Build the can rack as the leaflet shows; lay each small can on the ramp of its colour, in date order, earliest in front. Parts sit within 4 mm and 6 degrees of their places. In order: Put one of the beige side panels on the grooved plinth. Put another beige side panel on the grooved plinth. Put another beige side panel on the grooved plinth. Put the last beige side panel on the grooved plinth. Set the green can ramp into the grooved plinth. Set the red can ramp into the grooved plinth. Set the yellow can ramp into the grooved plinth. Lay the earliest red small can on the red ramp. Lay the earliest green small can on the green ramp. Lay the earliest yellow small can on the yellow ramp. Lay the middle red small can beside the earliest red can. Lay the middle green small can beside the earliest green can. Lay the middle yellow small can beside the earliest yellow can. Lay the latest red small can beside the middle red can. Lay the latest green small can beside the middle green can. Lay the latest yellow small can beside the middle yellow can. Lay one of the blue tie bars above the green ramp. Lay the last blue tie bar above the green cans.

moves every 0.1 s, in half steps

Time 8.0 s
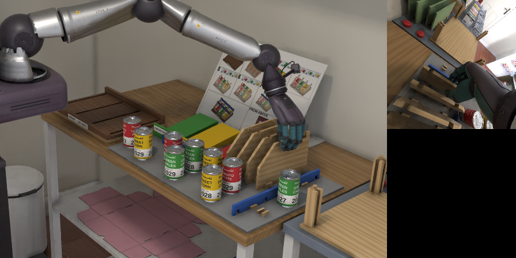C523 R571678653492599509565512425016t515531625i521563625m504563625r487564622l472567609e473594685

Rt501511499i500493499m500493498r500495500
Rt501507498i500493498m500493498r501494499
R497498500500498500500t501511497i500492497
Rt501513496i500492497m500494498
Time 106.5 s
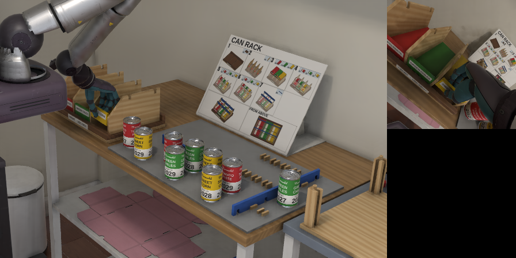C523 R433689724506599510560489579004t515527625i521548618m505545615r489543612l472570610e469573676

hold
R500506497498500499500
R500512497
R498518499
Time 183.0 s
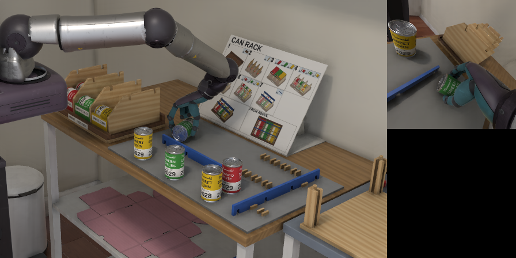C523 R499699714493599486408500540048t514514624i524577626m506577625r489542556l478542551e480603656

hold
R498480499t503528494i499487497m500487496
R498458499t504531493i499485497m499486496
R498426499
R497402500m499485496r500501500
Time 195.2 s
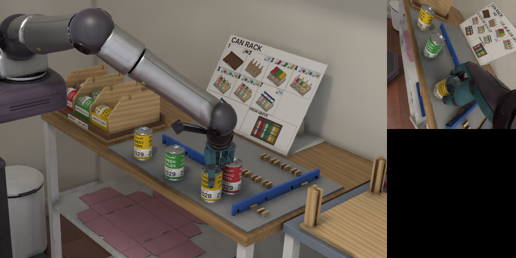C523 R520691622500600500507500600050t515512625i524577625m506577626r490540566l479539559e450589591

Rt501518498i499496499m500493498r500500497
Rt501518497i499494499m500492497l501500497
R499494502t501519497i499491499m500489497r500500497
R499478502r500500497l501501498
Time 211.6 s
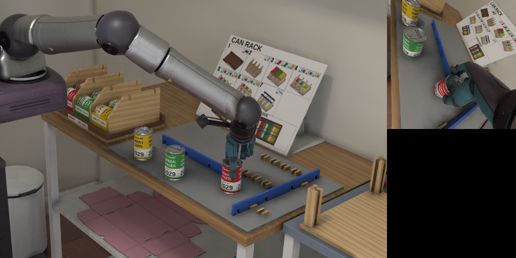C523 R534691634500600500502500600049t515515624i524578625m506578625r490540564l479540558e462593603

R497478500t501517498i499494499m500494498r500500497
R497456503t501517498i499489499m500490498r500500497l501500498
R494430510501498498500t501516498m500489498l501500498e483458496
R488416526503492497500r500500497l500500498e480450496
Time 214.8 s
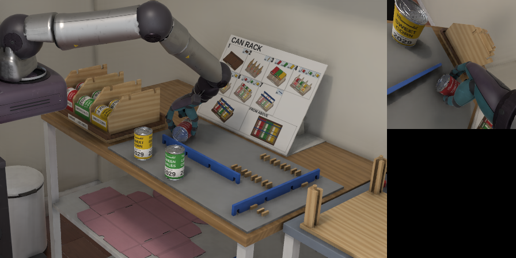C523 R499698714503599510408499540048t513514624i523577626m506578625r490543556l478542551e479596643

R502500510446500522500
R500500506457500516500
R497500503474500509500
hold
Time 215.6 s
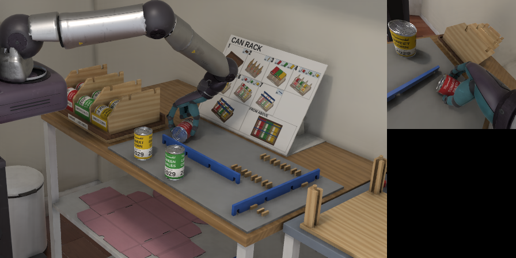C523 R499699714494599486408500540049t515514624i523577626m507578625r490543556l478542551e480598661

R498458499t503530494i499486497m500487497
R498424499t503531493i499485497m499486497
R498400499i498484497m499485496
R497380500
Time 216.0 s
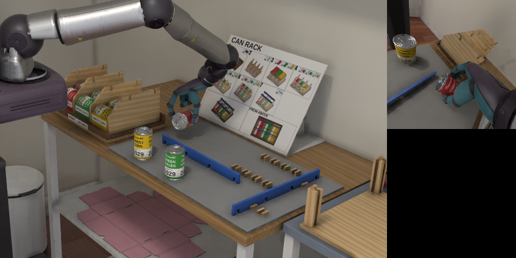C523 R499686714494599486408500540048t515514624i523577625m506577626r490543556l478542551e478591659

R495372503499500502500
R484372515500494503500i499484497
R470382529500486503500
R448406551503476503500e482458524
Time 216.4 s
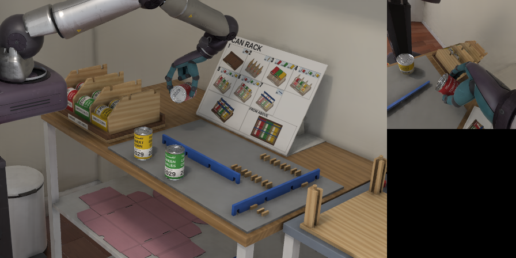C523 R496665717494599486406499535048t515514625i523577625m506577625r490543556l478542551e474579658

R429432571505466504500
R415462583505460504500
R409482590506456505500
R408496592506456505500
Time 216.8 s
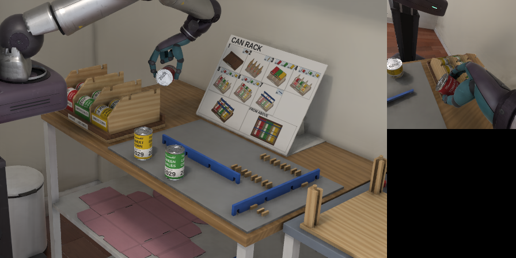C523 R482658732495599488401496512048t515514625i523577625m506577625r490543556l478542551e472575667

R405500592506456505500
R406502591506456505500
R408500592507456504500t502531492
R408500592507456504500
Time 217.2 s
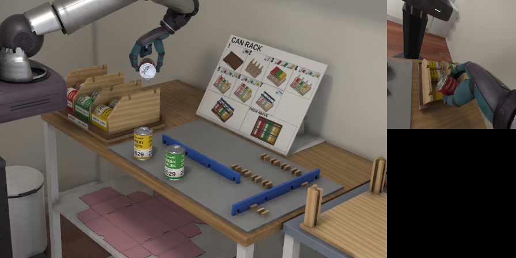C523 R467659748495599490401493485048t515515624i523577625m506577626r490543556l478542551e469578682

R408502592507456504500
R406502591506456505500
R406502591506456505500
R406500591506456505500
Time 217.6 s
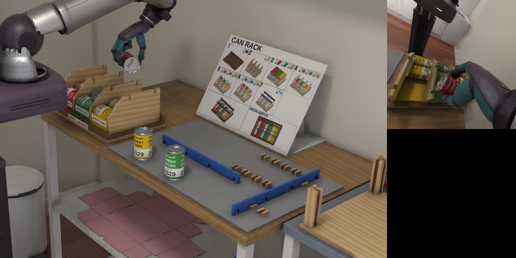C523 R451660765494599492409491460048t515515624i523577625m506577626r490543556l478542551e463583699

R407500589507456504500
R413500586507458504500t501531493
R421502577507462504500
R442512555503472503500
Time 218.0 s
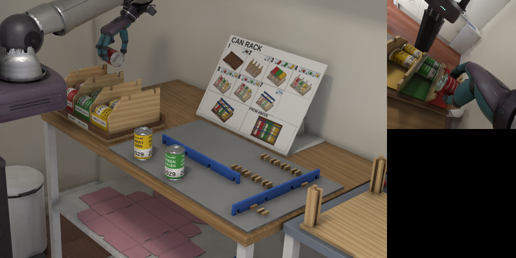C523 R436660780493600494422491438048t514514624i523577625m506577626r490543556l478542551e451590716

R464520532502484501500
R485518511
R496508502503498500500
hold
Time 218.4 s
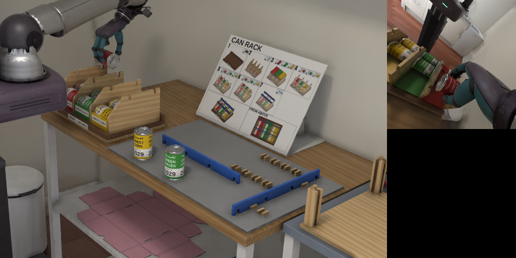C523 R433663783494600494425491435048t514514624i523577625m506577626r490543556l478542551e446594722

hold
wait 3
R501496493
hold
hold
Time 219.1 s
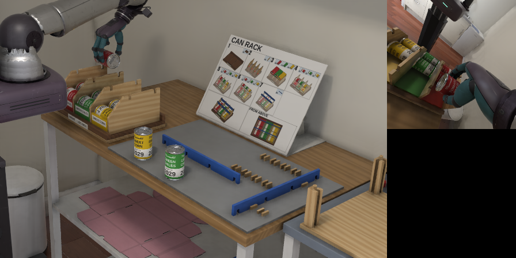C523 R433663783494600494425492435048t514514624i523577625m506577626r490543556l478542551e446594721

hold
hold
R498516496502498501500
R498534496
R500558494
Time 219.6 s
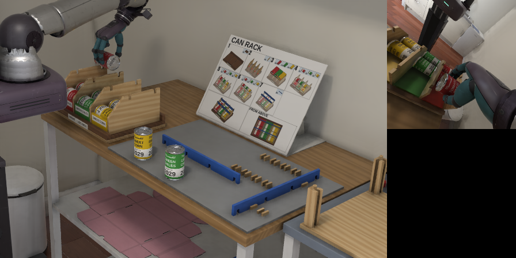C523 R433666782493600495425491434048t514514624i523577625m506577626r490543556l478542551e446595722

R500568497502500501500
R498576496
R500576497
R500564497
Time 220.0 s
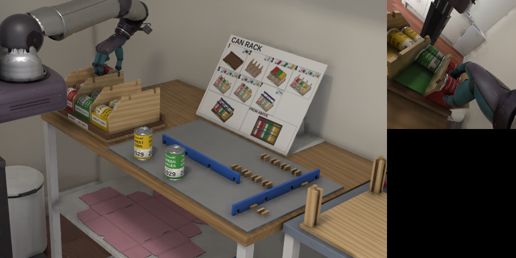C523 R433679782493600495425491434048t514514624i523577625m506577626r490543556l478542551e446602723

R500548497
R498534496
R498528496
R500516497
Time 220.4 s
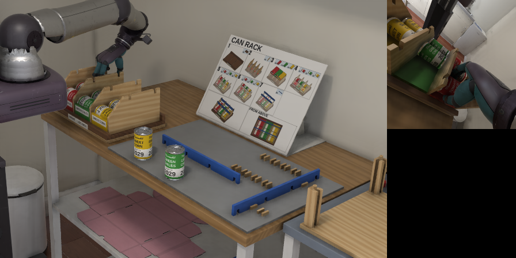C523 R433687782493600495425491434048t514514624i523577625m506577626r490543556l478542551e445607724

hold
R500500497
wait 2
Rt501516498i500492499m500492498
R500496497t501500500i500500501m500499500
Rt500498500i500502500m500502500
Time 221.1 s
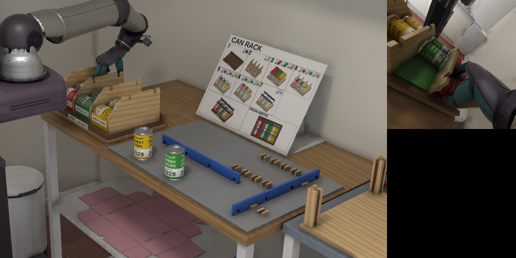C523 R433688782493600495425491434049t514513625i523578626m507578626r490543556l478542551e445608724

R500494497t500496500i500504500m500504500e503506497
R498486493t500492499i500509499m500509499r500499502l500499501
R495478490t500494500r500500504l501497503
R489470488t500497500i500504500m500504500r500499505l501498505
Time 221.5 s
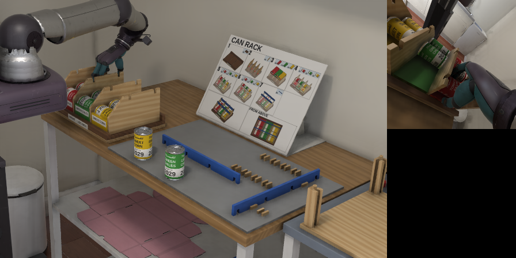C523 R433686782493600495425491434065t514506624i523586625m507586625r490542558l478540552e446607723

R488468487t501501500r500497505l501499503
R491450489r500497504l500500502
R495430490500502500500r500498503l500501503
R503404484500506500500r500500502
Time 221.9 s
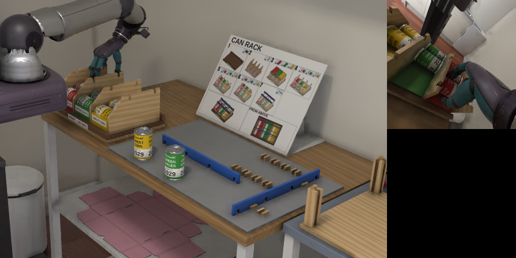C523 R431678781493600495425492434064t515507624i523586625m507586625r490540563l478539556e448600721

R512394468500516500500r500500502l500500503
R532414435500534500500
R547446403498550499500r500501501
R558476381498562499500l501500501e587426353
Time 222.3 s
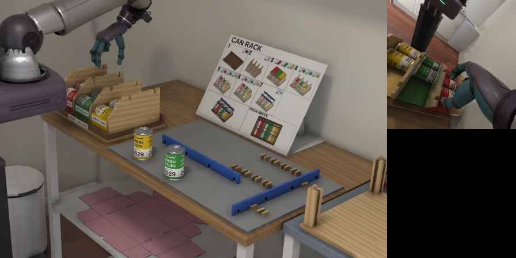C523 R435664772493600497415492447064t515507624i523586626m507586625r490540565l478539559e457586708

R559490374498568499500e578436342
R560496372498570499500
R560500372498570499500
R560500372498568499500
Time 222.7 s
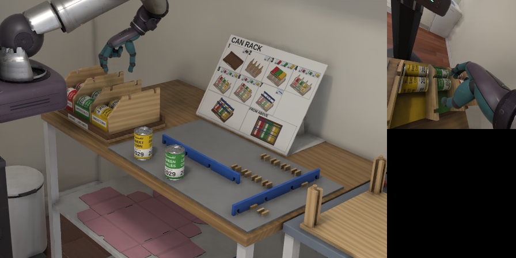C523 R446663751494600499401493485064t515507624i523586626m507586625r490541566l479539560e468574680

R560500372498568499500
R560498372497568497500
R560498372497568497500
R560498375498568499500
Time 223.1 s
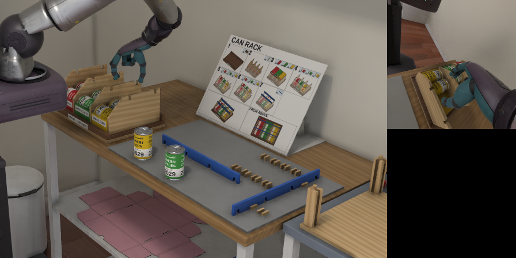C523 R456663729495600500404495526064t515507624i523586626m507586625r490541566l479539560e467565654

R560500375498568499500
R560500375498568499500
R559500374497568497500
R557498375497568497500
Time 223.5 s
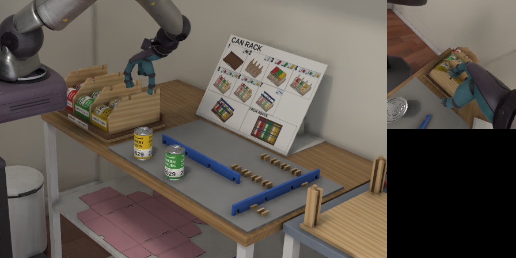C523 R467663707496600501422496563064t515507624i523586626m507586625r490541566l479539560e459558632

R557498375498568496500
R559500376498568496500
R559500376498568496500
R559502376497568497500
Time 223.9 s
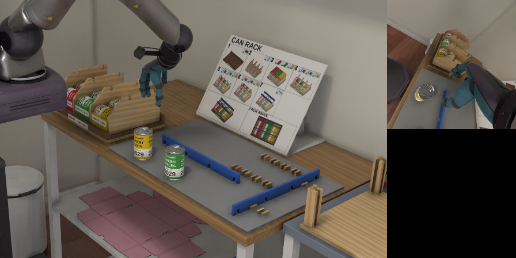C523 R478663686498600501454498589064t515507624i523586626m507586625r490541566l479539560e447553617

R559504376497564497500
R556520380498554499500
R554538385500544497500
R549560397498528499500
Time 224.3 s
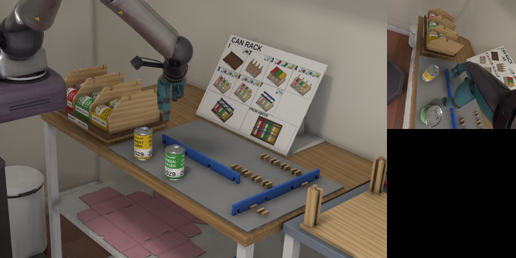C523 R488666665499600501487499599064t515507624i523586626m507586625r490541566l479539560e440554607

R543570410498514499500
R532566432
R522552453
R511530475
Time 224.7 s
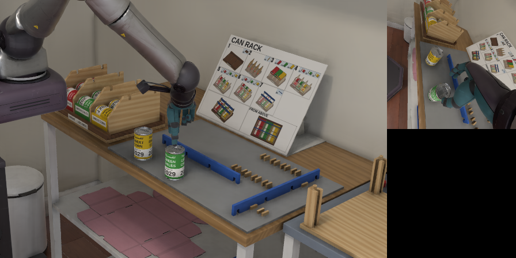C523 R495677652499600501493499600064t515507624i523586626m507586625r490541566l479539560e443563600

R503512490
hold
hold
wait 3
R496498505
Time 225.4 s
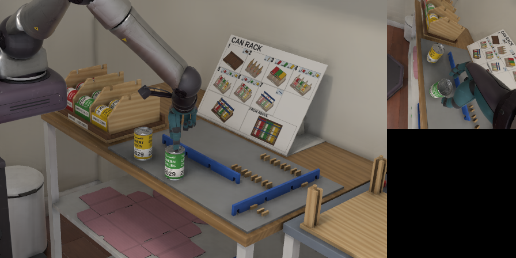C523 R495679650500600500493500600064t515507624i523586626m507586625r490541566l479539560e444564600

hold
hold
hold
R497514503
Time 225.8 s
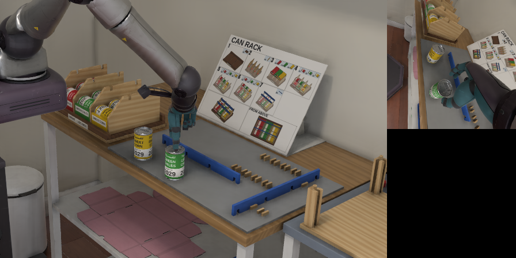C523 R495679651500600500493500600064t515507624i523586626m507586625r490541566l479539560e444564600

R496528502
R496544502
R497550500
R499550502
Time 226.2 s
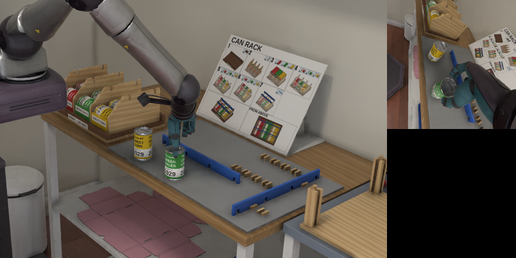C523 R495685651500600500493500600064t515507624i523586626m507586625r490541566l479539560e446569599

R499542502
R497526500
hold
hold
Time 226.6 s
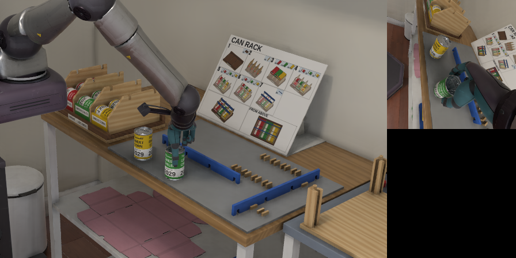C523 R495691651500600500493500600064t515507624i523586626m507586625r490541566l479539560e449573598

hold
Rt500507500i501495500m500494500
Rt500513500i501489500m500488500
Rt500513500i500488500m500488500
Rt500499500i500488500m500489500
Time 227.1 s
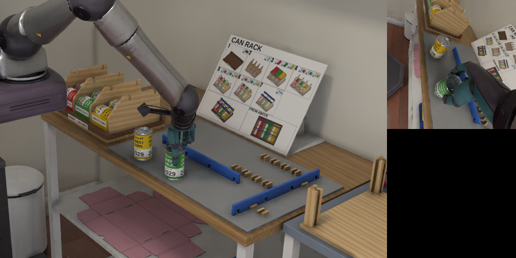C523 R495691651500600500493500600049t515514624i524578626m507579626r490541566l479539560e449573598

Rt500504500i499499500m500497499l500500499
Rt501513498i499499499m500496498r500500497l500500497
R500496500t501523497i499498499m499497498
R499480502t501519497i499495499m499494498r500500497l501500497
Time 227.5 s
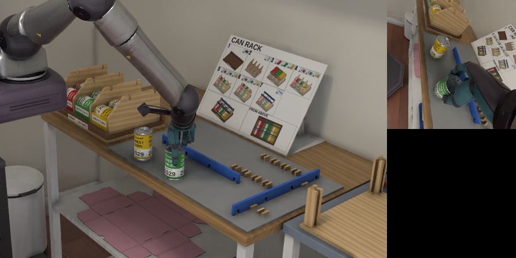C523 R495691651500600500493500600048t516515624i524578625m506579626r490540564l479539557e449573598

R499456502t500518497i499490498m500489497r500500497l501501498
R497426500l501501498
R497406503r500500497l500500498
R499402523503492497500i499491499l500500498
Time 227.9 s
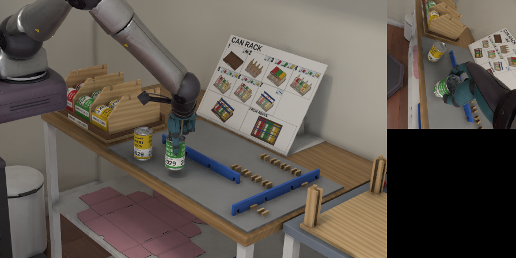C523 R495680651500600500493500600047t515515624i524578625m506578625r490540561l479540555e444565600

R501416548507480492500r500501497l500500498
R506450582510466485500
R510486608514454481500r500501498l500501498
R511510625515448479500
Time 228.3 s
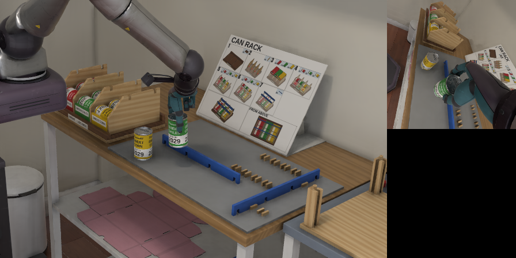C523 R496670663507600506476496597047t515515624i524578625m506578625r490541558l479540552e444562603

R513520630517446477500r500501498
R513520630515446476500
R511520631518446476500
R513520630518446476500
